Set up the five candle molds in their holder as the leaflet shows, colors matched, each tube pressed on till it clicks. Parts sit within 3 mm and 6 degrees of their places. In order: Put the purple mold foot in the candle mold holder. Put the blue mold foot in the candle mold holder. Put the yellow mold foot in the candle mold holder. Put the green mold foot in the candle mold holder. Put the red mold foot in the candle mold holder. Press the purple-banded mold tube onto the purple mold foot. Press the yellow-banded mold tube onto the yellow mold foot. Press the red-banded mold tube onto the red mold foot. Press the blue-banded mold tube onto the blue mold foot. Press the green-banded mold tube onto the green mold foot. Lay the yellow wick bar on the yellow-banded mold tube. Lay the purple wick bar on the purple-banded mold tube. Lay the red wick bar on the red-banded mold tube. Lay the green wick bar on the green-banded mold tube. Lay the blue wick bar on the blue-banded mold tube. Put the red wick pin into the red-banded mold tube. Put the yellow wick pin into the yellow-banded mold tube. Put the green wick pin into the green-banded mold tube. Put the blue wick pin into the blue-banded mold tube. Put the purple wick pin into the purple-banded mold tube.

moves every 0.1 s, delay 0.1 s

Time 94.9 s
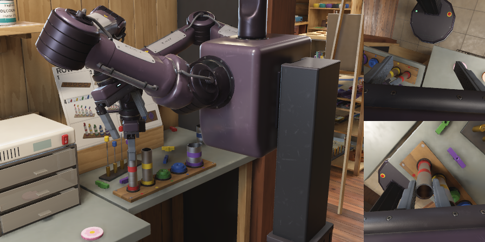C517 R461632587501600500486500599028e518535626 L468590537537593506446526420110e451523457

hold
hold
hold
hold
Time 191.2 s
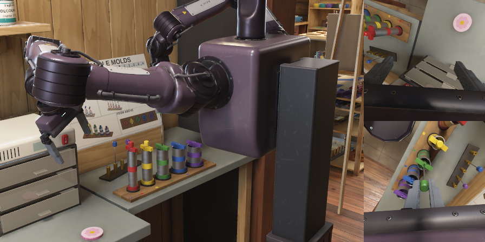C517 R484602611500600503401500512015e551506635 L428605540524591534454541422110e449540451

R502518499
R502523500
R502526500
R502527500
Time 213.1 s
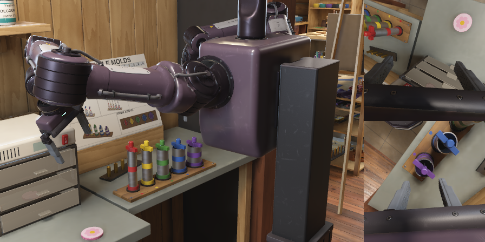C517 R511617640500600497400500498051e582528654 L429605540524591534454541422110e449540451

done
